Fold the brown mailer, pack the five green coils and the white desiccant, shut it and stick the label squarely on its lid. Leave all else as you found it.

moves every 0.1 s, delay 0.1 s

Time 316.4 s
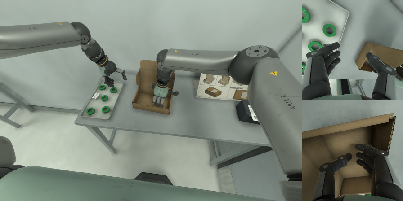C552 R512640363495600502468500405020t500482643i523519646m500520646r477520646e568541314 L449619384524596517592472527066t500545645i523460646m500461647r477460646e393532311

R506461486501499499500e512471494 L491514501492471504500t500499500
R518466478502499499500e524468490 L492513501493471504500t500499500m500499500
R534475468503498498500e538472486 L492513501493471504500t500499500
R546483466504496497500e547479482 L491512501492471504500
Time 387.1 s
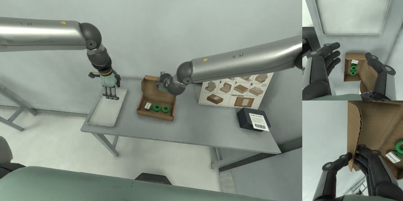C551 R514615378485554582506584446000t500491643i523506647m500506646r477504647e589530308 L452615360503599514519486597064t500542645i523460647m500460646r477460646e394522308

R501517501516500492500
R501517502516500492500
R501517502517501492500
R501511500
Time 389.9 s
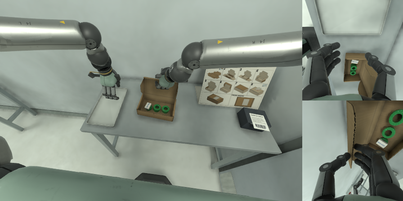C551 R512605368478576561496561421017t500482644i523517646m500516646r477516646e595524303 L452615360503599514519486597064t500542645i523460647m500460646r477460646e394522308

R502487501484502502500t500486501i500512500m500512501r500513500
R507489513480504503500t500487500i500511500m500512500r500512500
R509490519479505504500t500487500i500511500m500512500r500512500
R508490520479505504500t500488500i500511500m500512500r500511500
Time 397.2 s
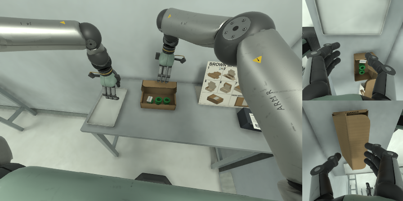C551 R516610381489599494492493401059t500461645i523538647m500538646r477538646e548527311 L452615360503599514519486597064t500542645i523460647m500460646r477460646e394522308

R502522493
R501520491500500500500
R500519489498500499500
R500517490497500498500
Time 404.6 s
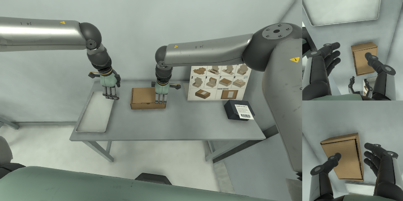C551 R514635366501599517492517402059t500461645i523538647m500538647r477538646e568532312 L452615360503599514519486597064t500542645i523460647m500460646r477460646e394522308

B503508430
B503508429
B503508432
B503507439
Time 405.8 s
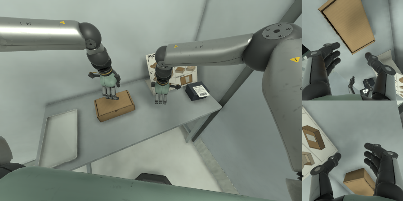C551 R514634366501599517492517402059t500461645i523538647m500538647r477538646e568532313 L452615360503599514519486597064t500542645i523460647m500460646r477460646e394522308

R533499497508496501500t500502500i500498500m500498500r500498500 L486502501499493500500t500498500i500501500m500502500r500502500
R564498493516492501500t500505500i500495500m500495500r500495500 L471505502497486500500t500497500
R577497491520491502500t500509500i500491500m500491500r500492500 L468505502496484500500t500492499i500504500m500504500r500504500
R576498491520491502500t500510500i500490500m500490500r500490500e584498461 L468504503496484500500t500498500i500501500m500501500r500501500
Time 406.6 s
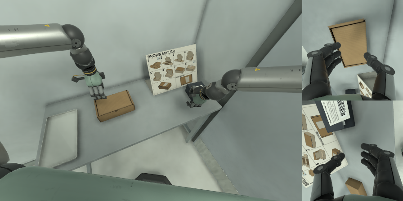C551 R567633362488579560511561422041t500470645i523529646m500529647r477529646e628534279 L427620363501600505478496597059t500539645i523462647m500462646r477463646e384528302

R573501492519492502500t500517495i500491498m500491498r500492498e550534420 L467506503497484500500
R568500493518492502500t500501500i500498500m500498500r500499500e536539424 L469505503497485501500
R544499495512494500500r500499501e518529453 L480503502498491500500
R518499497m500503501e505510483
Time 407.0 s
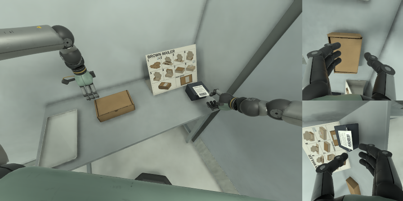C551 R594633361479562575517578440030t500476644i523524646m500524646r477526646e643548250 L414623365500600500459500591059t500539645i523462647m500462646r477463646e382530302

R501499500 L498501500500499500500
R498499501
hold
hold
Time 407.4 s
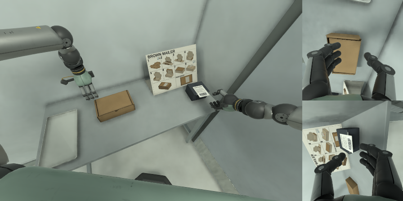C551 R595633361479562576517579441036t500473645i523525646m500526646r477526647e644548249 L414623365500600500458501591059t500539645i523462647m500462646r477463646e382530301

hold
L501498499
hold
L501499499
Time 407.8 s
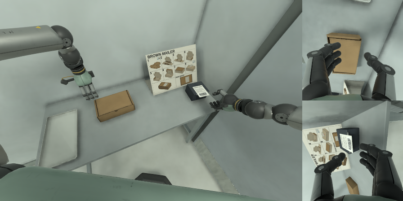C551 R594633361479562576517579441036t500472645i523525646m500526646r477526647e644548249 L414623365500600500458500591059t500539645i523462647m500462646r477463646e382530302

hold
hold
R497512506507500502500e498513509 Le502500502
R495524514514499504500e495526516
R496527516514499504500e492531522
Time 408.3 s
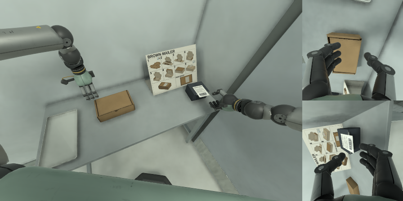C551 R594636363477556580515583446036t500472645i523525646m500526647r477526647e643554252 L414623365500600500458500591059t500539645i523462647m500462646r477463646e382530302

R496521517512500503500e491530520
R495512515509500502500e492524515
R495506513505500501500e493514514
R496501513
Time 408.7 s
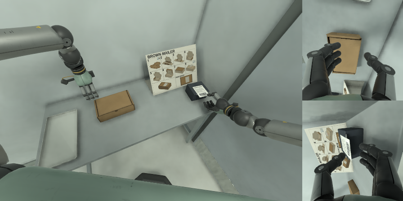C551 R591644370474542587512591459036t500472645i523525646m500526647r477526647e640563259 L414623365500600500458500591059t500539645i523462647m500462646r477463646e382530301

R496500513501500500500
R496500514501500500500
R496500513
R497500507
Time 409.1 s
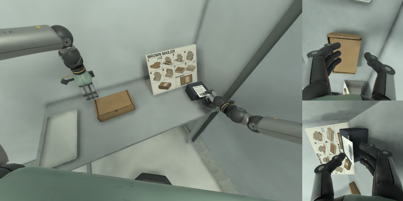C551 R590644377474541588512591461036t500472645i523525646m500526647r477526647e637565264 L414623365500600500458500591059t500539645i523462647m500462646r477463646e382530301

hold
hold
Rt500509500i500491500m500490500r500491499
Rt500518499i500491501m500488499r500489500
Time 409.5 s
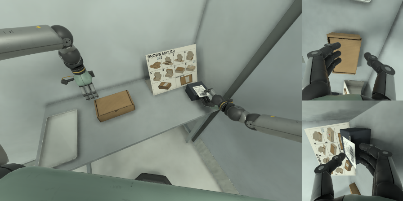C551 R589645378474541588512591461036t500472645i523525646m500526647r477526647e637565264 L414623365500600500458500591059t500539645i523462647m500462646r477463646e382530301

Rt500518499i500490501m500488499r500489500
Rt500517498i500493500m500487498r500493500
Rt500511498m500488498
Rm500489497
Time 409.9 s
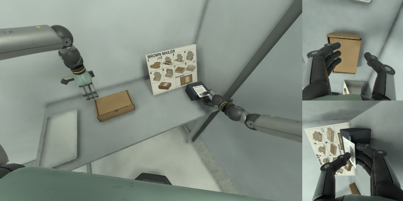C551 R589645378474541588512591461003t500490644i523515647m500511645r477514647e637565264 L414623365500600500458500591059t500539645i523462647m500462646r477463646e382530301

Rt500504499m500492498
Rt500507498m500487495
Rt500510496m500485494
Rt500513494m500484492
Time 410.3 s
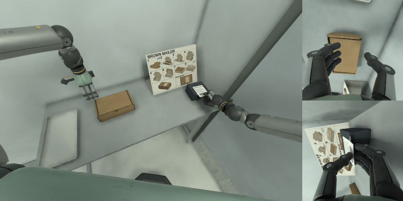C551 R589645378474541588512591461000t500492644i523514647m500507645r477513647e637565264 L414623365500600500458500591059t500539645i523462647m500462646r477463646e382530301

Rt500514493
Rt500515492m500484492
Rt500516492
Rt500516491
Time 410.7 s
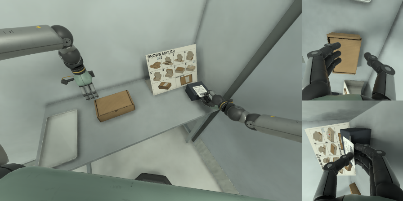C551 R589645378474541588512591461000t500494643i523514647m500507645r477513647e637565264 L414623365500600500458500591059t500539645i523462647m500462646r477463646e382530301

R500498499 L501499500
R500495498 L504500502
R500492498 L506501503
R500491498 L506501503
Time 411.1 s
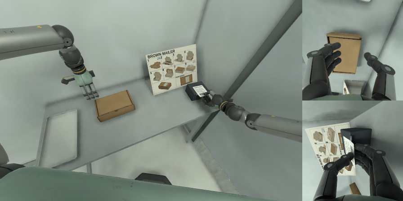C551 R589644378474541588512591461000t500495643i523514647m500507645r477513647e638564264 L416623365500600500458500591059t500539645i523462647m500462646r477463646e384530303

R500489499 L506500503
R500488499499500500500 L506500504
R500487500498500500500 L506500504
R500488501 L506500504
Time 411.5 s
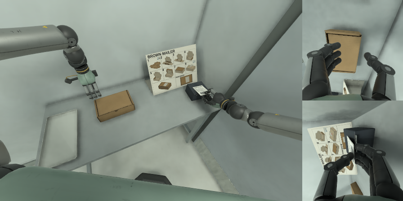C551 R589639378474542587512591460000t500495643i523514647m500508645r477513647e639561262 L418624368500600500458500591059t500539645i523462647m500462646r477463646e386530305

R499487501498500499500 L506501504
R499486500496500499500 L505501503
R500483499495500499500 L505500503
R500482498495500498500 L506500503
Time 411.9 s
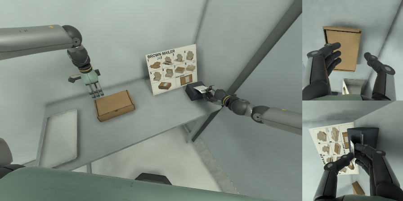C551 R589634378475546585513589455000t500495643i523514647m500508645r477513647e640558260 L421624370500600500458500591059t500539645i523462647m500462646r477463646e388530307

R501480497495500498500 L506501503
R501478493495500499500e503484495 L506501504
R493479489495500499500 L506500504
R477482488496499499500 L506500503
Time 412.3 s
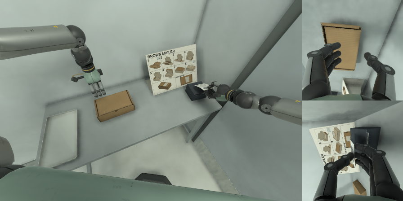C551 R589625376476553581515585449000t500495643i523514647m500508646r477513647e641551257 L424625372500600500458500591059t500539645i523462647m500462646r477463646e391530309

R462490490497499499500 L505501503
R452497493498499499500 L505501504
R448502493499498499500 L506501505
R448503493499498500500e486500531 L506501504
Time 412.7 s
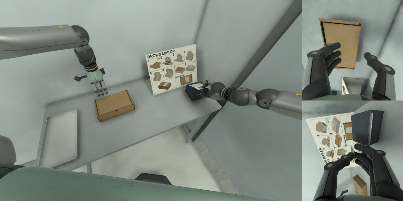C551 R572622372476557579517582446000t500496643i523514647m500508646r477513647e638551265 L426625374500600500458501591059t500539645i523462647m500462646r477463646e394531312

R448502492e483500533 L506500503
R447501492499498500500e480500535 L506500503
R447502492e476501536 L506500503
R448502493500499499500e473502537 L505501504
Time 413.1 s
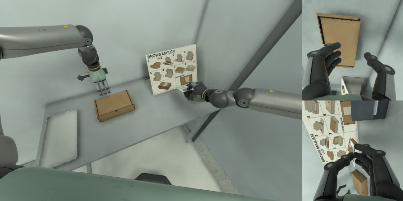C551 R549623369473558577518582445000t500496643i523514647m500508646r477513647e630550279 L429626376500600500458500591059t500539645i523462647m500462646r477463646e397531313

R448502492500498499500e471503536 L506500504
R448502492499498500500e466503534 L506501503
R449502492499498500500e464503533 L506500503
R448501492 L506499504
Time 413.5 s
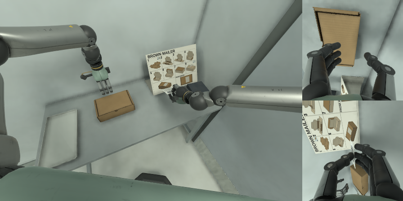C552 R526625366472559576520581445000t500496643i523514647m500508646r477513647e616552294 L432627378500600500458501591059t500539645i523462647m500462646r477463646e400531315

R448502492499499500500 L506501503
R448501493499499500500 L507501503
R449502492499498499500 L506500503
R448502492 L507500503
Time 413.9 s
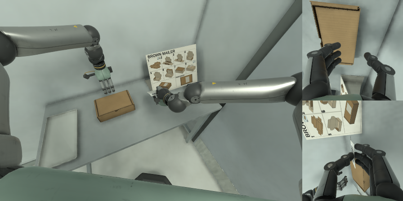C552 R503626363470560575522580444000t500496643i523514647m500508646r477513647e597556306 L435627380501600500458501591059t500539645i523462647m500462646r477463646e403532317

R448502491500499500500e451511519 L507500503
R449502491500498500500e452510514 L506500504
R449502492499498500500e452511510 L506500504
R449501492 L508500503
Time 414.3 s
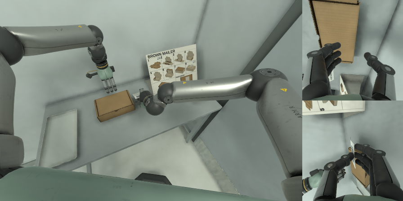C552 R477628359469561573524579444000t500496643i523514647m500508646r477513647e575561313 L438628382501600500458501591059t500539645i523462647m500462646r477463646e406533319

R450502492500499500500 L508500503
R452504493500498499500 L507500503
R458507496 L507500503501501501500
R469513500 L507500503
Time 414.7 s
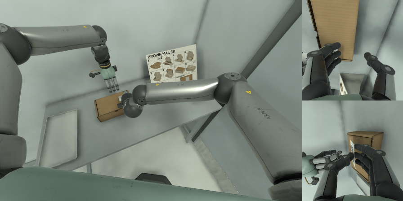C552 R458630356468561572526579444000t500496643i523514647m500508646r477513647e555566313 L440629384500600500458501591059t500539645i523462647m500462646r477463646e410533320

R478517503 L507500503500500500500
R483518505 L508500504
R488514504 L506500503
R495505501
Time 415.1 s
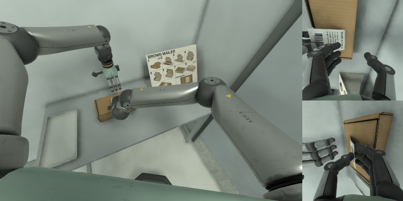C552 R448638358468562572526579444000t500496643i523514647m500508646r477513647e546569312 L443629386500600500459500591059t500539645i523462647m500462646r477463646e413534322

R499500499
hold
hold
R501500499500498501500 L496508495
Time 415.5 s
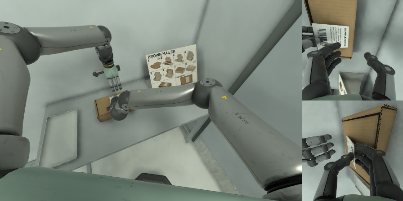C551 R447639359468561572526579444000t500496643i523514647m500508646r477513647e546569312 L443629386500600500459500591059t500539645i523462647m500462646r477463646e413534322

R500502500 L491517492
R500504500500498500500 L488520491
R500505499 L489519491
R501503499500500500500 L494515493
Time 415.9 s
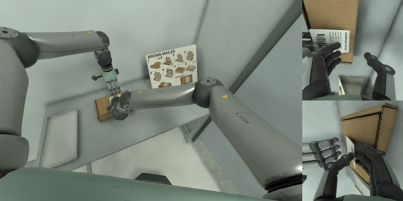C552 R446640359465561571527579445000t500496643i523514647m500508646r477513647e546568312 L439636384500600500459500591059t500539645i523462647m500462646r477463646e409538320

L500510496
L502507499
L502507499e506504503
L501508498e504503502
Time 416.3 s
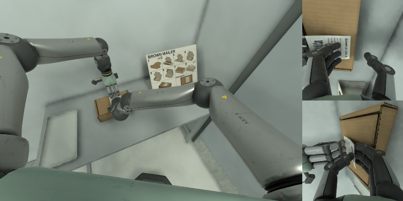C551 R446641359466561571527579445000t500496643i523514647m500508646r477513647e546569312 L438642383500600500458500591059t500539645i523462647m500462646r477463646e409540321

L501508498
L500508498
L500507498
hold
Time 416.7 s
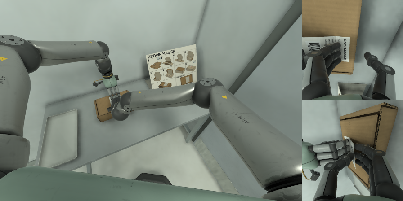C551 R446641359466561571527579445000t500496643i523514647m500508646r477513647e546568312 L438645383501600500459501591060t500539645i523462646m500462646r477462646e409541321

L500505498
L500505498r500499501
Lm500499501
Rt500499500m500495498
R501498498t500499500m500498499 Li500499501r500498501
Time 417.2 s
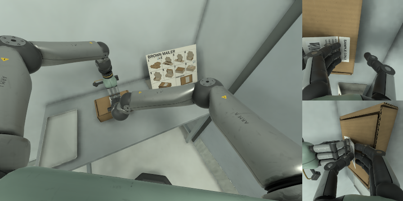C551 R446641359466561571527579445000t500496643i523514647m500508646r477513647e546568312 L438645383501600499459501591059t500539645i523462646m500462646r477463646e409542322

Rm500501500
R501498498i500501500r500501500
R502498497i500502500m500501500r500502500 Lr500498501
R503499494500499500500t500499500
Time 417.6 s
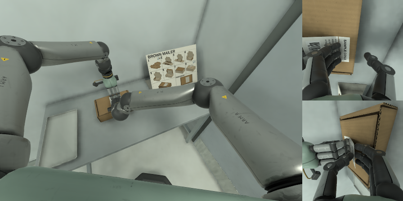C551 R446641359466561571527579445000t500494643i523514647m500510646r477513647e546568312 L438645383501600499459502591059t500539645i523462646m500462646r477462646e409542322

R504499492t500497500i500504500m500502499r500504500 Lm500499501
R505498490500498500500t500490501i500507500m500507499r500507500
R506498489500497500500t500489502i500505500m500508499r500505500 Lr500500501
R509498489500496500500t500490502i500502500m500507498r500503500 Li500503500
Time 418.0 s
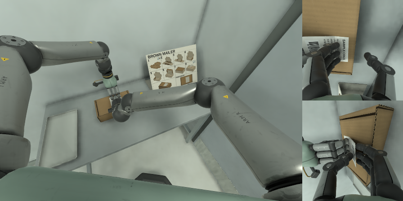C551 R448641357464561571528579446008t500490643i523519647m500516648r477518647e549568313 L439645382502600498459502591063t500539645i523458647m500458647r477459647e410542322

R513497490499495500500t500493501i500499500r500499500 Li500504500m500505500r500504500
R521496497499494500500i500498500 Li500505500m500507500r500507500
R527495505499493499500t500497500m500501498 Li500504500m500506500r500507500
R529494511498492498500 Li500504500m500506500r500506500
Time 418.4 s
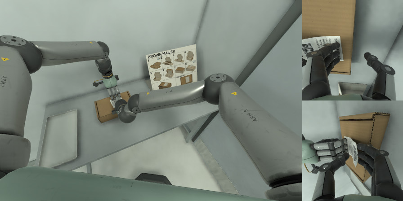C551 R454640355459561567532579448021t500482645i523519647m500520647r477519647e558563314 L439645383502600498459502591063t500539645i523460647m500459647r477459647e410542322

R526494514496490497500m500500498 Li500505500r500506500
R518495518493489494500m500499500r500499499 Li500502500m500507500
R510496521490489491500m500498501r500498499 Li500501500r500504501
R505496523489490490500
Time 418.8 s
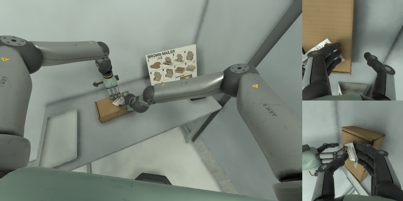C551 R462638362454569556545572448022t500481645i523518647m500520645r477519647e564555315 L438645383502600499458502591060t500539645i523462647m500461646r477464646e409542322

R503498522489490490500m500498501 Lr500500501
R503501519491491492500 Lr500498501
R503504514493493494500 Li500499500m500499500r500498501
R502508508496497496500 Lm500498500r500497501
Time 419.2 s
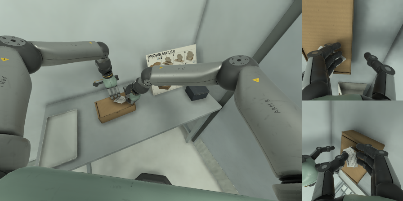C551 R463638371457582538561557446020t500480645i523518647m500518647r477514645e558551315 L439645383502600499458502591056t500539645i523462647m500465647r477466646e409542322

R501512503r500505503 Lm500497500r500496501
R501514500500500499500r500509504 Lm500496500r500496501
R500513500 Lm500496500r500495501
R500506500r500502501
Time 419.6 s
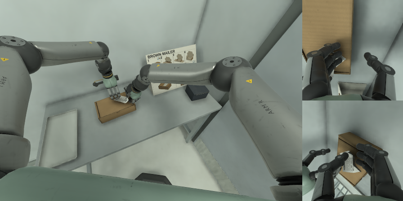C551 R463643372458584535564554445020t500480645i523518647m500518646r477517647e556553315 L438645383502600499458501591058t500539645i523461646m500464646r477464646e409542322

Li500501500r500495501
Rm500503501
R501502499m500504502 Lr500494501
Rm500505502r500500499 Lr500494502
